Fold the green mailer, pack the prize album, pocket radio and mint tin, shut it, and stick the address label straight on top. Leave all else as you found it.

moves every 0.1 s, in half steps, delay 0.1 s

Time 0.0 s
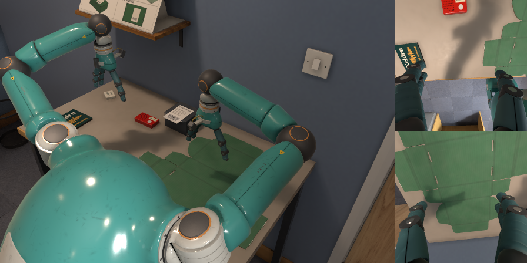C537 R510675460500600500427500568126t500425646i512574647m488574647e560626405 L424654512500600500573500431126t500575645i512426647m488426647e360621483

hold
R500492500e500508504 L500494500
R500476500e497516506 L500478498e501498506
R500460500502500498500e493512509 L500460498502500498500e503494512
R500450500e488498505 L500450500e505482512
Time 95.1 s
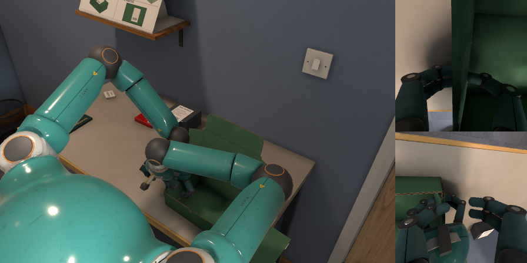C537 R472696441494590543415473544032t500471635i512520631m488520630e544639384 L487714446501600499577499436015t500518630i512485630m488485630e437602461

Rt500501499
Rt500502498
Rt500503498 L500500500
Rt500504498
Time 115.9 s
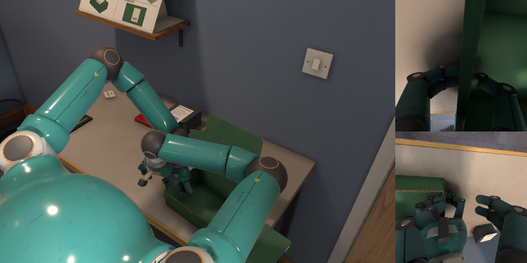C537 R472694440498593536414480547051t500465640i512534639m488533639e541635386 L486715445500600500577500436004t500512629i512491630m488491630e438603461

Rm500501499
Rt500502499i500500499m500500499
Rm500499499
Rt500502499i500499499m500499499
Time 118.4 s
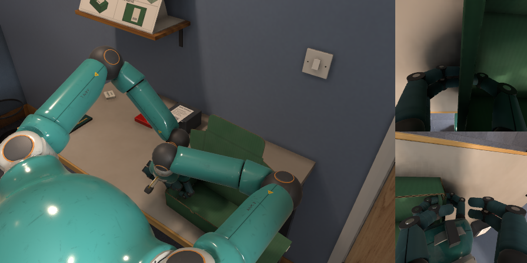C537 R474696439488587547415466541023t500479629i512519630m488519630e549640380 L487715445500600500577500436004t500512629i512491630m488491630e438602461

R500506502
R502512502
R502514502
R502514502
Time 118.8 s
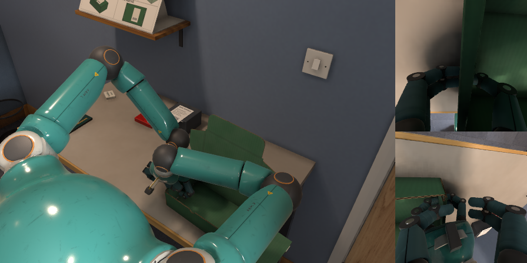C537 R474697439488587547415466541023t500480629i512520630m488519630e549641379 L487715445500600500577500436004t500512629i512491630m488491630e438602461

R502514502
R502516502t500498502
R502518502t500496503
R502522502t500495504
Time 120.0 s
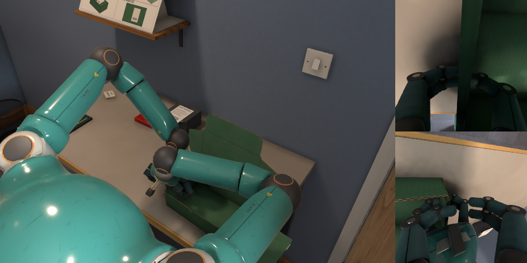C537 R475699439489587547415467541018t500484625i512520630m488519630e548642379 L487715446500600500577500436004t500512629i512491630m488491630e438603461

Rt500482511 L502500498t500495497i500506496m500508494
Rt500482512 Lt500496498i500505497m500507495
Rt500482511 L502502500t500497499i500504498m500506496
Rt500482511 Lt500498499i500503498m500505497
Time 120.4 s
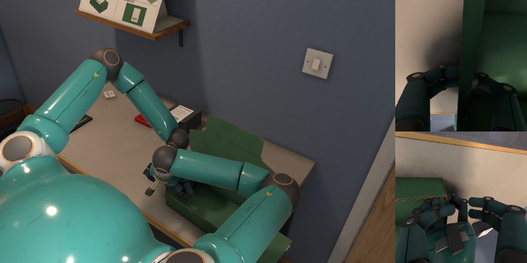C537 R475698439489588547415467541021t500482627i512520630m488519630e548642380 L487715446500600500577500436005t500513630i512491630m488491630e438603461

L500504500
Rt500482510 Lt500498499m500504497
Li500502499m500504498
hold
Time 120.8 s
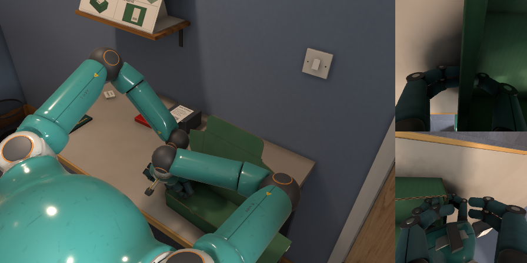C537 R474698439490588547415468541022t500480629i512520630m488519630e548642380 L486716446500600500577500436005t500514630i512491629m488491629e438603462

Lt500498499m500503498
Rt500482509
R508534503
hold
R510536501t500481510 Lm500503499
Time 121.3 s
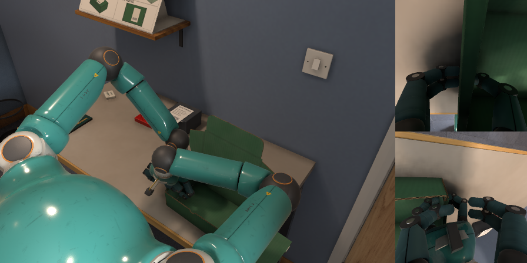C537 R474698439490588547415468541022t500480629i512520630m488519630e548642380 L487716446500600500577500436006t500514630i512491630m488491629e438603462

R512538499
Li500501500
Rt500479510
hold
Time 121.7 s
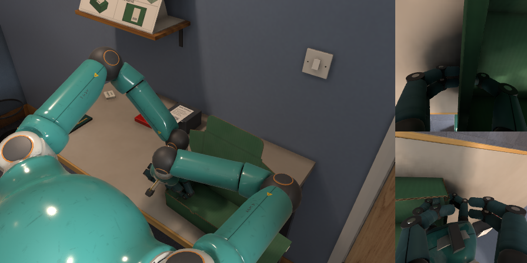C537 R475698439490587547415468541021t500481628i512520630m488519630e549642379 L487716446500600500577500436006t500514630i512491630m488491629e438603462

Rt500478510
hold
Rt500477510 L502502500
hold
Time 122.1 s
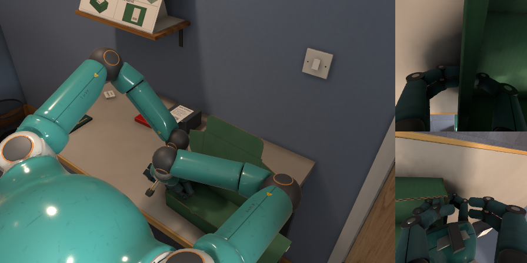C537 R475698439489587547415468541021t500481629i512520630m488519630e549642379 L487716445500600500577500436006t500514630i512491630m488491629e438603462

Rt500476510 L502504500t500496498i500503499m500504498
L500506500
Rt500475510 L500508500
L500510500
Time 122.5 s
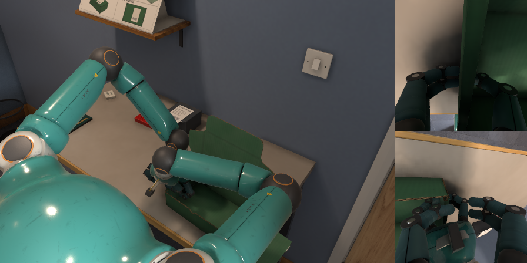C537 R475698439489587547415468541022t500480629i512520630m488519630e548642379 L487716445500600500577500436005t500514630i512491630m488491629e438603462

Rt500475510 L502512500t500496498m500504499
L502514500
hold
L500512500
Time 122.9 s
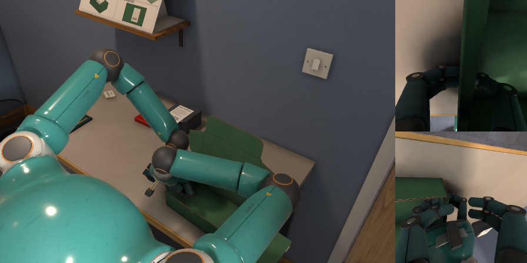C537 R474698439489587548415468541023t500479630i512520630m488519630e548642379 L487717445500600500577500436005t500513629i512491630m488491629e439604462

Rt500476508
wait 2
R508524501t500476508 L500508500
R506510501e506500497 L500506500
R504496502t500478507 L500504500
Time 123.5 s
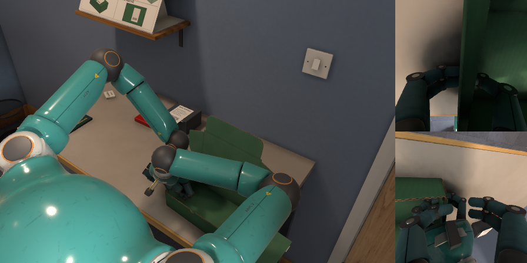C537 R474698439489588547415468541026t500476631i512520630m488519630e548642380 L487717445500600500577500436005t500513629i512491630m488491629e439604462

R504488502500502502500
R502486502496500496500t500487503 L496502502
R498488498493500491500t500494501 L494502503t500497499m500501500
R494492497495500492500t500506498 Lt500499500i500501500
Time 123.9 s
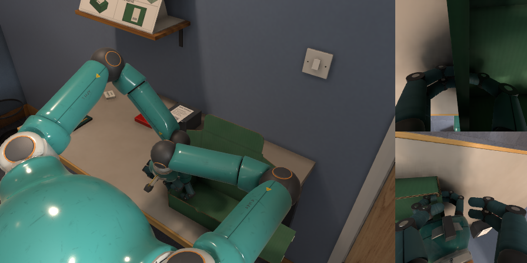C537 R474695439491589545414470542042t500460636i512520630m488519630e547638381 L487716445500600500577500436005t500514629i512491630m488493629e439604462

R496496496498500498500t500516495 L498502500t500501500i500500499m500499500
Rt500517494 Lt500502500i500498500m500498500
R500498498 Lt500503499i500497499m500496499
R498498498 Lt500504500i500496500m500495500
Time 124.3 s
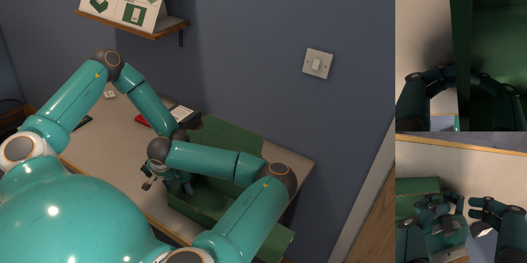C537 R474694439493590543414473543027t500475631i512520630m488519630e546636383 L487716445500600500577500436009t500516630i512489630m488491630e438604462

R498498498t500502499 Lt500511500i500489500m500488501
R498500498 L500500500t500508500m500489501
R498500498 Lt500504500i500492500
R498500498 Lm500496500
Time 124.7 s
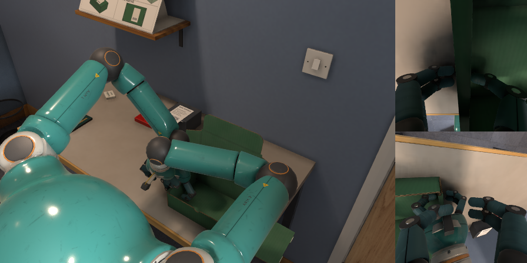C537 R473693438493590543414473543024t500479629i512520630m488519630e546636383 L487716445500600500577500436028t500525629i512480630m488480630e438604462

Lt500499500
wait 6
L500502500
hold
hold
hold
R498482466t500499500i500501500m500502500 L500466500t500508500i500492500m500491500
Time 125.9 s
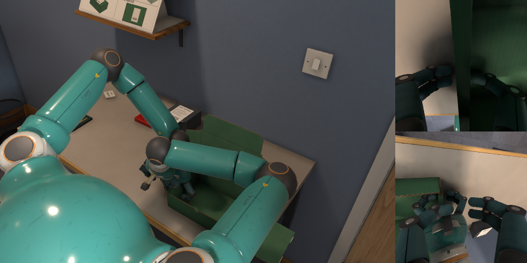C537 R473693438493590543414473543023t500479629i512520630m488519630e546636383 L487716445500600500577500436030t500524629i512477630m488477630e438604462

R505464433 L500428500t500512506i500483510m500483510
R541468433497502506500 L500408498500498500500t500516514i500484515m500484515
R583484449491502511500 L502412498500496502500t500514515
R606494459490502515500e590494396 L510436497500486502500t500509509i500496506m500496506
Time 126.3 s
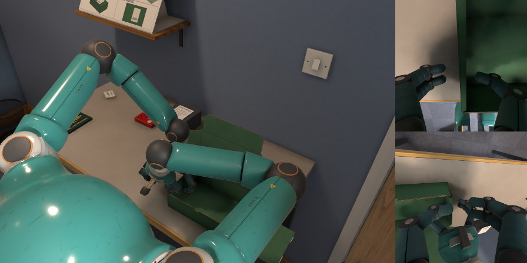C537 R476688428492590543414472543026t500478629i512521630m488521630e552634378 L487704445501600500577500437057t500536636i512462640m488462640e433597461

R608494461490502515500 L517462494500474500500i500497503m500497503
R604494459490502515500 L519482492500468500500
R604494459490504515500 L519490492500468500500
R604494459490504515500 L519494492500468500500e523490486
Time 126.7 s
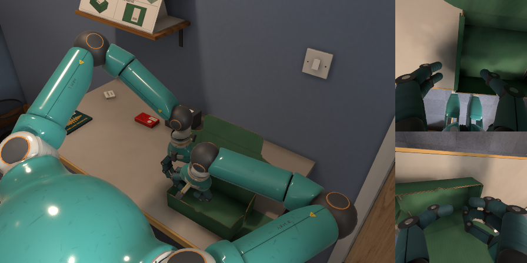C537 R499686419482591536419466547026t500478629i512521630m488521630e570632354 L490694444500600500587500450072t500545646i512456647m488456647e432591459

R607494461492502515500 L521494492500468500500
R605498461493502515500 L521494492500468500500
R604504459496500517500 L519496492500468500500
R607510461502498520500 L519494494500468500500
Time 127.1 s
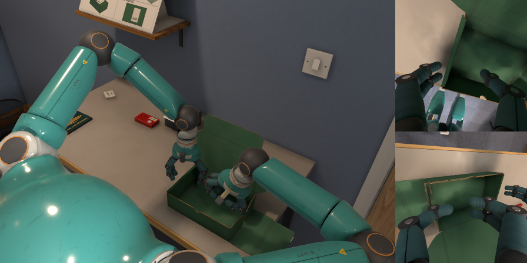C537 R521685411473591531424459551026t500478629i512521630m488521630e577630330 L494692443500600500596500472072t500545645i512456647m488456647e436589456

R605518461506496521500 L519496492500468500500
R605524461508496521500e496502420 L519494492500468500500
R605524463510496521500e494504438 L519496492500468500500
R603526463510496521500e493514454 L521504492500468500500
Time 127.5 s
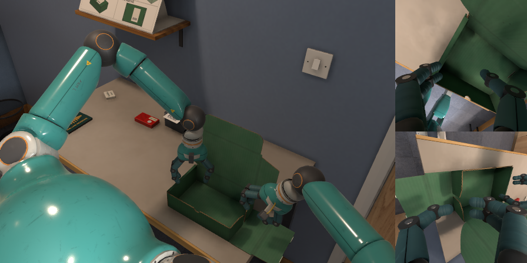C537 R543688403458584534431446549026t500478629i512521630m488521630e578631309 L498691441500600500600500496072t500545645i512456647m488456647e440588454

R597534464512496523500e495524468 L523516490500470500500
R581556465514498523500 L523546486500480500500
R563580467516498522500 L521576486e549542491
R549594471516498522500 L513588491e549548491
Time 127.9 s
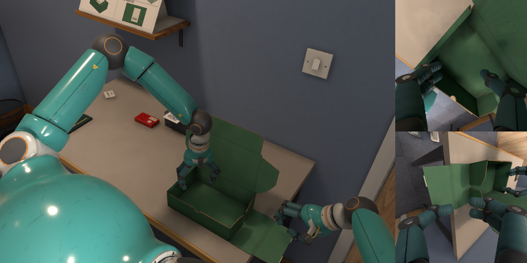C537 R564696395444573540441431542026t500478629i512521630m488521630e577636302 L503696439500600500599500517072t500545645i512456647m488456647e447591451

R539600472516500522500 L506590495498500500500e538552498
R520582484514500519500 L502572500
R504556496509500513500 L500546500
R496532502 L498530500
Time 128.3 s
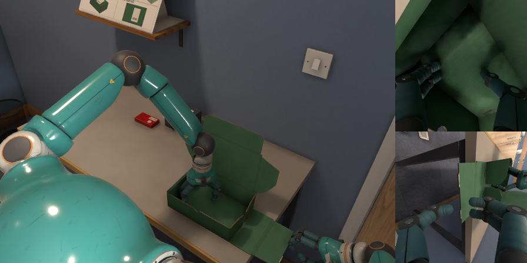C537 R572715390433557547453418533026t500478629i512521630m488521630e575652304 L505713438499600500598501517072t500545645i512455646m488455647e455601450

hold
R502502504 Li500502501
R502500502500500500500 L494530499i500503501m500503501
Lt500502501
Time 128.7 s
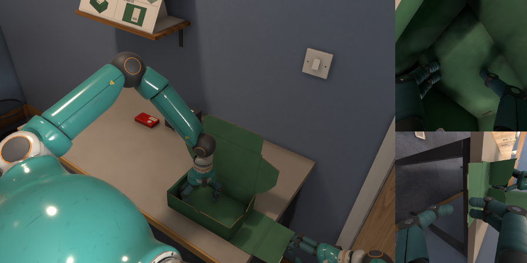C537 R571719390431555548455416532026t500478629i512521630m488521630e574656306 L506713438499600500598501517073t500544645i512454646m488454646e455602450

R499500506
R478500520 Li500504501m500503501
R456500539 Lm500504501
R444500546 Lt500502501
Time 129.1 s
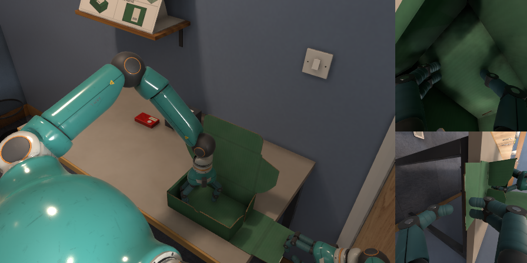C537 R568719392431554548456416531026t500478629i512521630m488521630e574656306 L505713438500600500598500517073t500545645i512455646m488455646e455601450

R446496544t500505500i500496500m500496500e503496510 Li500504502m500504502
R463482532500502498500t500506500i500495500m500495500 Li500504502
R484468518497502494500i500495500 Lm500504502
R493462509491500489500t500499500i500499500m500499500 Li500504502
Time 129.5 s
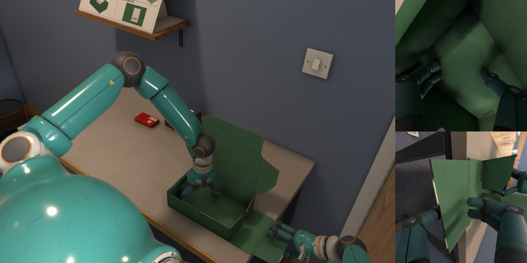C537 R558716400432555549455417532018t500482629i512517630m488518630e575655307 L505713438499600500598501517073t500545645i512455646m488455646e455601450

R493466509486500483500t500501498i500499499m500499499
R497480506t500505497i500497498m500497498 Lm500504501
R500492504498500496500t500508495i500495497m500495497 Li500505501
Rt500506497 Lm500504501
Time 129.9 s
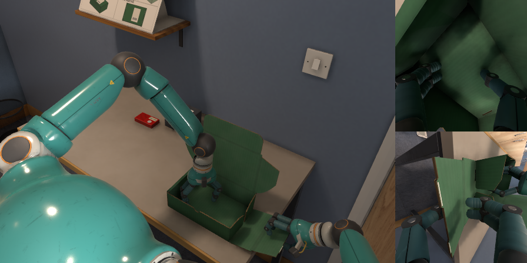C537 R557711401438564545448423537013t500484628i512514629m488515629e576648307 L505713438499600500598501517072t500545645i512456647m488456647e455601450

Rt500504498i500496499m500496499
Rt500503499m500497500 L496530500500500498500
Rt500503499i500498500
Rt500505499i500496500m500496500
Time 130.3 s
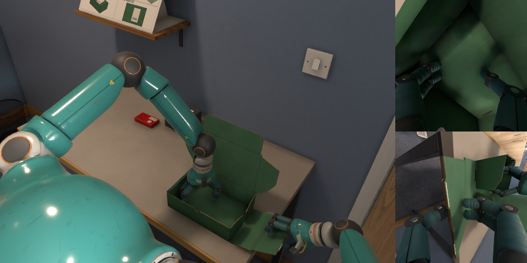C537 R557711401438564545448423537005t500488626i512510628m488511628e576648307 L505713438499600500598501517072t500545645i512456647m488456647e455601450

Rt500505499
Rt500505499i500496500m500496500
Rt500505498i500495499m500496499
Rt500506498
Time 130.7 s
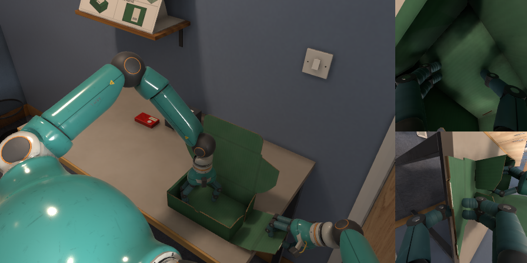C537 R557710401438564545448423537001t500491627i512508629m488508628e576648307 L505713438499600500598501517072t500545645i512456647m488456647e455601450

Ri500494497m500496498
Rt500506497m500495498 Lm500504501
Rt500506497
hold
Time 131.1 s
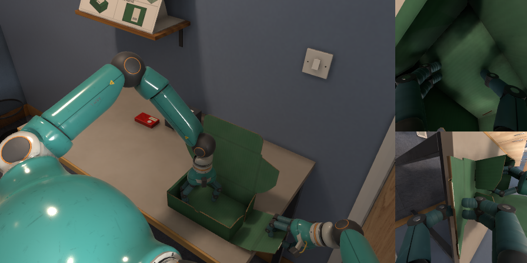C537 R557710401437564545448423537000t500491627i512508629m488508629e576648307 L505713438499600500598501517072t500545645i512456647m488456647e455601450

hold
R493484509489500487500 Li500505500
R485466514481500476500 Lm500505500
R478456518479500470500
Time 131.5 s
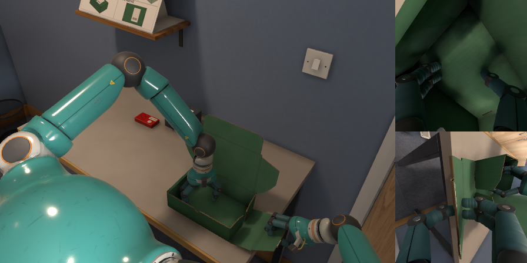C537 R556708401441569542443428540000t500491627i512508629m488507629e577646307 L505713438499600500598501517072t500545645i512456647m488456647e455601450

R476460521477500470500 L498530500
R472464523477500472500e507452544 Lt500500501
R470468525479500472500 Li500505501
R467472528479500470500 L498530500m500505501
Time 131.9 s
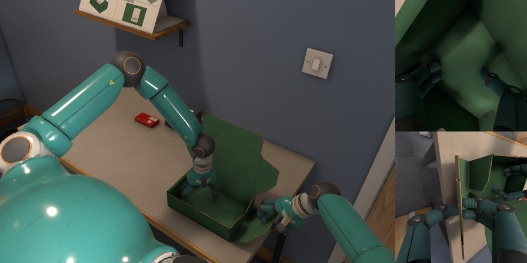C537 R551700405458586530430448550000t500492627i512507629m488507629e578635313 L505713438500600500598500517073t500545646i512456646m488456646e455601450

R465476530477500470500
R463482532477500472500
R461486532479500472500
R461492532479500472500
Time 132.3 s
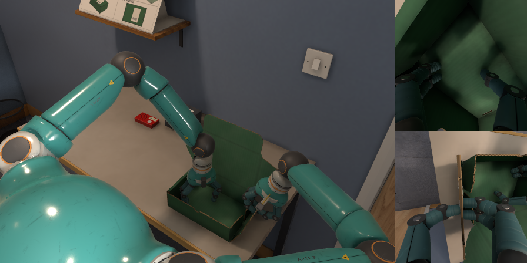C537 R544694410478596516422473556000t500492627i512507629m488507629e578629327 L505713438500600500598500517073t500545646i512456646m488456646e455601450

R459496534479500470500
R459502534477502470500 Lm500505501
R463506532479502472500 Li500506502m500505502
R476506523488500483500
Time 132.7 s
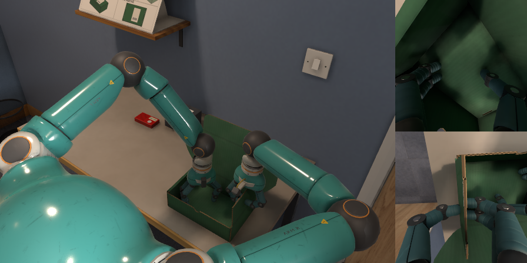C537 R536693415499600500419499558000t500491627i512508629m488508629e573627348 L505713438500600500598500517073t500545646i512456646m488456646e455601450

R493504511t500506498i500495498m500496498
R515500494507500509500t500503499i500498498m500498498e513496470 Lm500506501
R530502483514500521500t500500499i500500499m500500499e531500428 Lt500501500
R538506478519500526500t500498500i500502499m500502499
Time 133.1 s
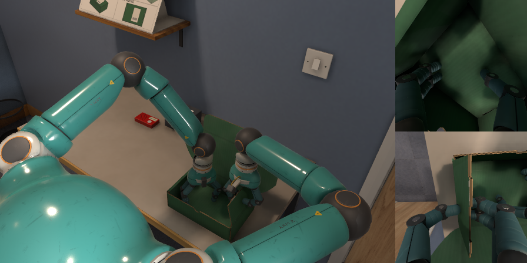C537 R536693415500600500419500558000t500491627i512508630m488508630e571626352 L505712438499600500598501517072t500545646i512456647m488456647e455601450

R540510476519500528500t500496500i500504500m500504500 Li500506501
R538508478519500526500t500495501i500505500m500505500
R534506478519500524500t500495501i500505501m500505501
R528492483519498526500t500486502i500512501m500512501 Lt500499500i500506500
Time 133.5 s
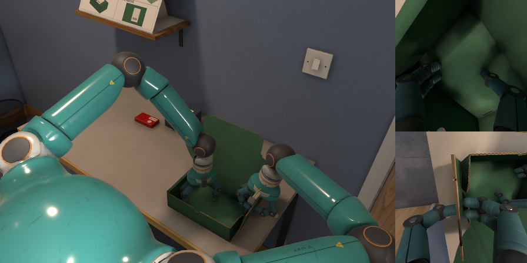C537 R543694411481597514421476557009t500486628i512512629m488512629e577628334 L505713438499600500598501517072t500546645i512456647m488456647e455601450

R525474485519498528500t500480501i500516501m500516501
R527466487519500528500t500484501
R529470485519500528500t500494500 Lm500505501
R541480484519500528500t500501500
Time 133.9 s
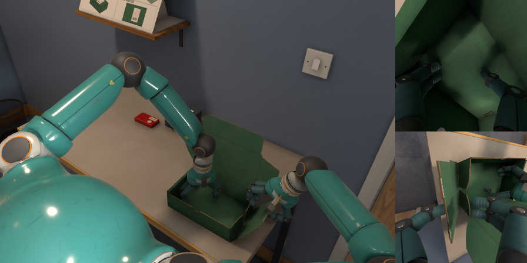C537 R548688407462588527428453551043t500467629i512527631m488527631e578629319 L505713438499600500598501517072t500546645i512456646m488456647e455601450

R554490480521500528500
R564498477521500528500
R570508475519500526500t500501500e497518470
R572528480519498526500e497530486
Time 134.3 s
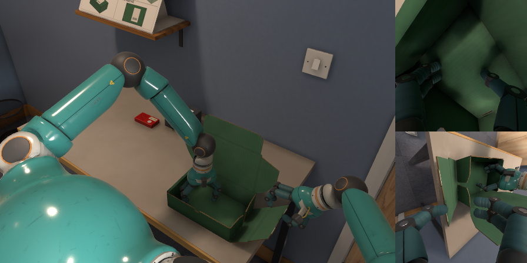C537 R559686403445573540440432543042t500469629i512529631m488529631e578632308 L505713438499600500598501517072t500546645i512456646m488456646e455602450

R567548489517498524500
R558570498514500521500
R547580505512500515500
R527556505 Lt500498501
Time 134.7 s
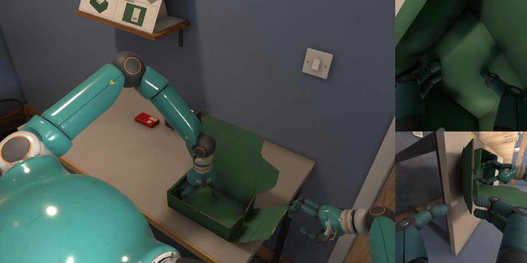C537 R572697401434558547453419534042t500470629i512529631m488529631e577641309 L505713438499600500598501517073t500546645i512456646m488456646e455601450

R511520505500500502500
hold
R502502502
hold
hold
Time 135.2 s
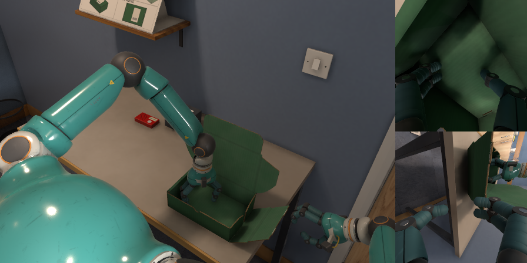C537 R574701401433556548454417532042t500470629i512529631m488529631e577647312 L505713438499600500598501517072t500545645i512456646m488456646e455601450

R502504504
R505504506
hold
hold
hold
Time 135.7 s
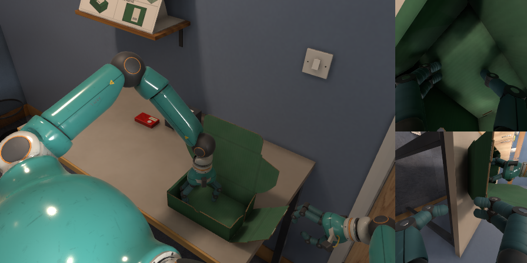C537 R574701401433556548454417533042t500470629i512529631m488529631e577647313 L505713438499600500598501517072t500545645i512456646m488456646e455601450

R482522518502500502500
R460536536503500506500
R442528546503500506500e498520520 Li500507501
R441508548505500506500e497508512 Lm500506501
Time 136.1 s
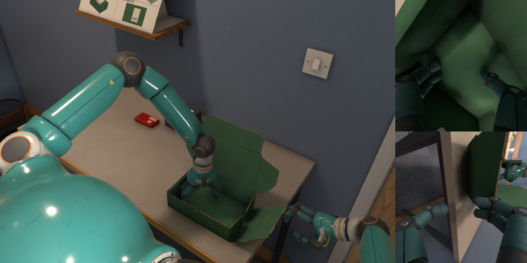C537 R568705406431554549456416531042t500470629i512529630m488529631e576651314 L505713438499600500598501517072t500545645i512456646m488456646e455601450

R439496549505500506500
R440492546503500506500
R450488539503500506500
R461486532505500506500
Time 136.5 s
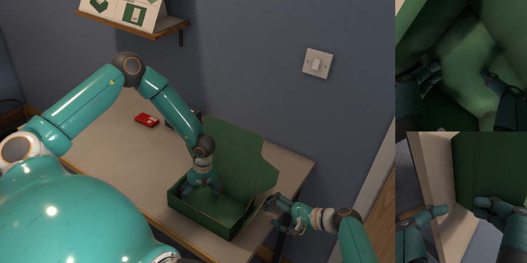C537 R555704416429550550460413529042t500470629i512529630m488529630e576653318 L505713438499600500598501517072t500545646i512456647m488456646e455601450

R465484530
R465482530e501490514
R465480530495500494500
R467484528488500485500
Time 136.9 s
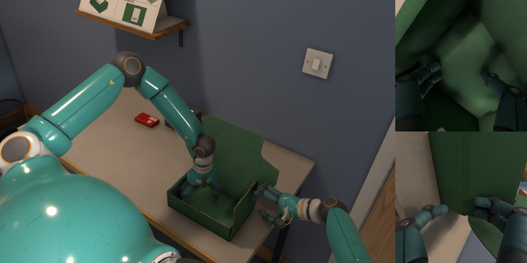C537 R547700422428548551461412528042t500470629i512529630m488529630e575653321 L505713438499600500598501517072t500545646i512456647m488456647e455601450

R476496521484500478500
R486504516479500472500t500499500i500503501m500503501
R489510511477500470500i500504502m500504502
R489512511477502470500i500505502m500505502e502450538
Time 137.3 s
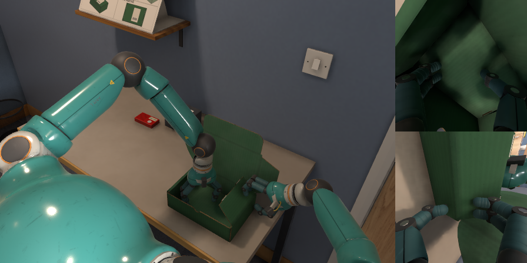C537 R542699425438565544446424538041t500469629i512528629m488528630e577645326 L505713438499600500598501517072t500545646i512456647m488456646e455601450

R489514511477502470500
R493514509477500470500i500504501
R495516509477500470500i500503501 Li500508501
R495516507477500470500
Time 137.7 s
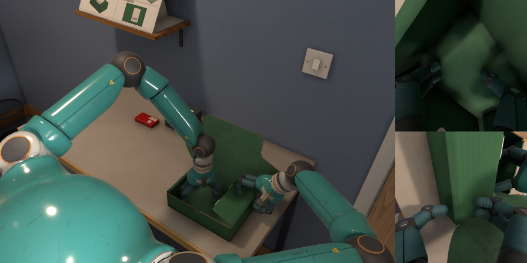C537 R541701426454583532432444548045t500469629i512531630m488531631e576636334 L505713438499600500598501517072t500545646i512456647m488456647e455601450

R497518506477500468500
R499518506477500468500 Lt500498501
R499518506479500470500i500500501e480472556 Lt500497500
R498518504479500470500
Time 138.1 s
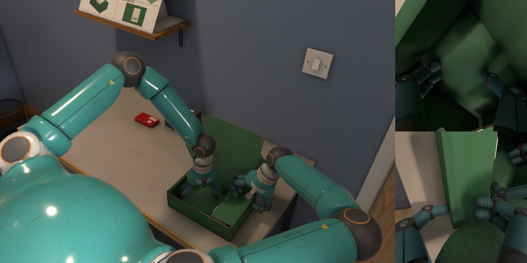C537 R540704426475595518422469555046t500469629i512533631m488532631e574630345 L505713438499600500598501517072t500545646i512456647m488456647e455601450

R500518504477500470500i500499500m500500501
R500522504479502472500m500499500
R500534504484502478500i500498500
R502544502488500485500t500506500i500500501m500501500 Lm500507501
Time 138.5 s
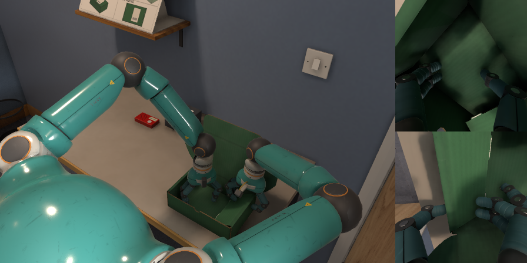C537 R540708427495600504419494558046t500469629i512532631m488532631e568626357 L505713438499600500598501517072t500545645i512456647m488456647e456601450

R504534500m500501500
R506516499498500498500t500503499i500498499m500498499
R506506499t500502499i500495498m500496499
R506504499t500502499i500494498
